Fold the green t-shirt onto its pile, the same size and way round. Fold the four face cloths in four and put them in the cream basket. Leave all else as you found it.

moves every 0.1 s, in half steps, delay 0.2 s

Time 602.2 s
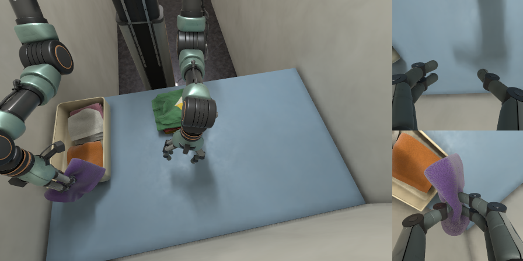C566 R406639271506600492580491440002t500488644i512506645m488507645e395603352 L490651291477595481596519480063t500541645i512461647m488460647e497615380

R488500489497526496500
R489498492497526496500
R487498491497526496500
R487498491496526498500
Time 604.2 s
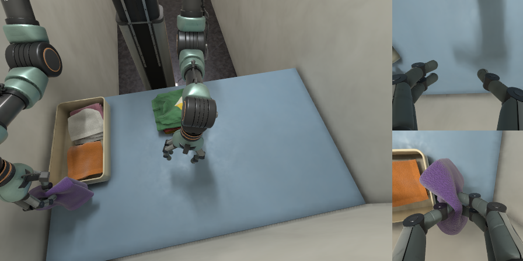C566 R396640261505598480518479404001t500488644i512506645m488507645e387602350 L490651291477595481596519480063t500541645i512461647m488460647e497615380

hold
hold
hold
hold
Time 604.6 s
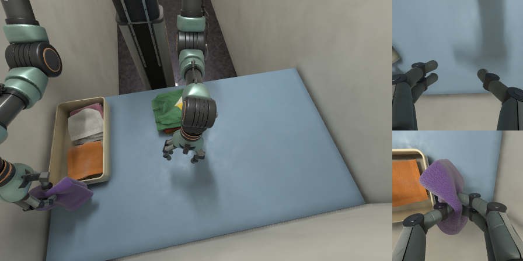C566 R396640261505598480518479404001t500488644i512506645m488507645e387602350 L490651291477595481596519480063t500541645i512461647m488460647e497615380

hold
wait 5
R502504496
R503512490
R503514490
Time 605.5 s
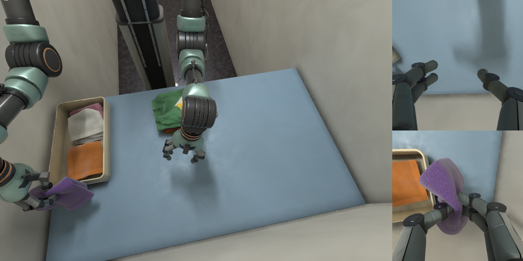C566 R396640261505598480518479404001t500488644i512506645m488507645e387602350 L490651291477595481596519480063t500541645i512461647m488460647e497615380

R502514492
R501512494
R501512498
R500512500
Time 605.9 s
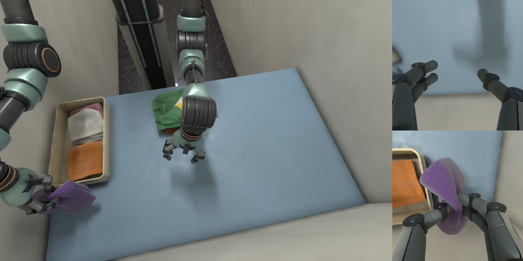C566 R397643258505598480518480404001t500488644i512506645m488507645e388600349 L490651291477595481596519480063t500541645i512461647m488460647e497615380

R501514503
R500514504498500499500
R498514508496500498500
R498512512495502497500
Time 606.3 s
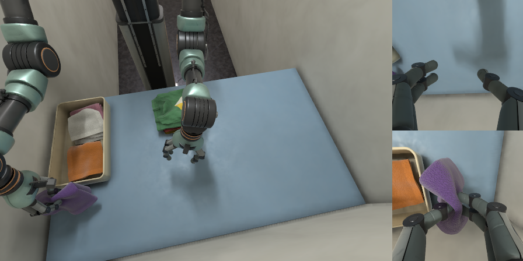C566 R397646257505598480518479404001t500488644i512506645m488507645e388600348 L490651291477595481596519480063t500541645i512461647m488460647e497615380

R498510517494502499500
R496512520496500500500
R496512520496500500500
R496510520495500497500
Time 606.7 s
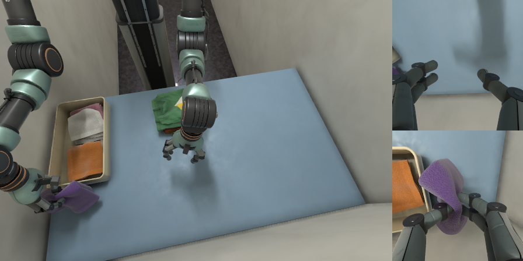C566 R397650259506597477518476405001t500488644i512506645m488507645e387604352 L490651291477595481596519480063t500541645i512461647m488460647e497615380

R496510520
R496512520496502500500
R497510519496502500500
R498510520496500498500
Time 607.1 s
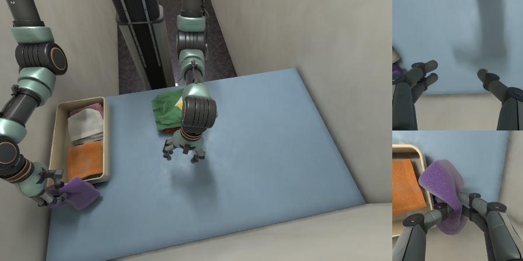C566 R396653263507596474518473405001t500488644i512507645m488507645e386608357 L490651291477595481596519480063t500541645i512461647m488460647e497615380

R497510521
R496510520498500499500
R496510520496502500500m500479490
R497510521
